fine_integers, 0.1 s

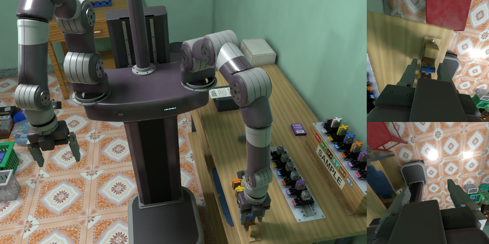R 306 -279 324, 0 0 -100, 0 -100 0, 94. L 432 292 42, 0 0 -100, -1 -100 0, 52. Base. Camera 985 2 985, -75 10 -65, 16 99 -3
30636,-27854,32387,31410,5,-29,9400,43230,29171,4203,-31400,99,10,5159,0,0,0

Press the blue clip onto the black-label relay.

30640,-27844,32385,31408,5,-12,9400,43162,29149,4209,-31397,99,3,1159,17,0,0
